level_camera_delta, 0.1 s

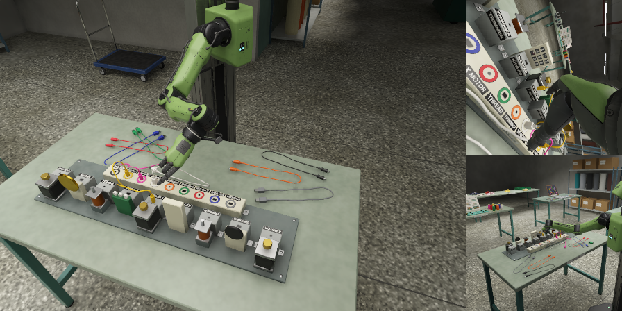R -227 671 693, -59 79 13, -28 -5 -96, 72, tips 15 -12 123, 15 106 124, 6 44 75, -10 41 66. Base. Camera 796, -1 66 75, 100 1 0

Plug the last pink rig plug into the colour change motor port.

R503500497497498500498t500506501i500496501m500500500r500500500 B500500500
